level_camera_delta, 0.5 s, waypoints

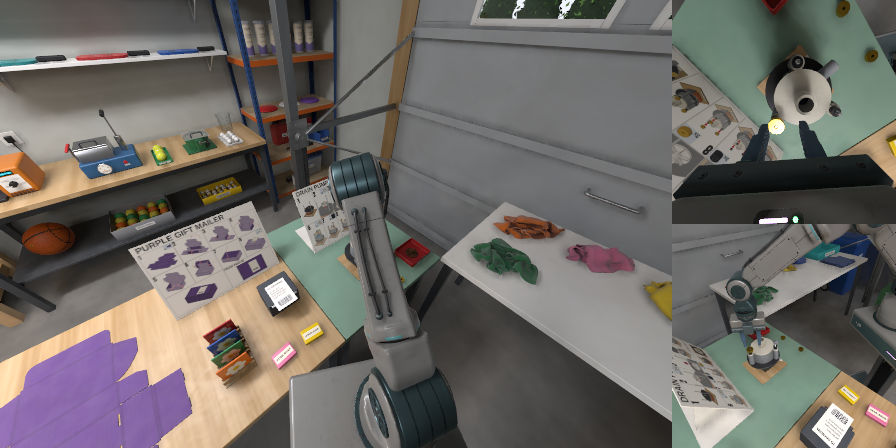R 79 641 669, 0 100 1, 3 1 -100, 42. Base. Camera 822, 0 68 73, 100 0 0

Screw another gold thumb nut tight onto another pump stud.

R550500390499400499500
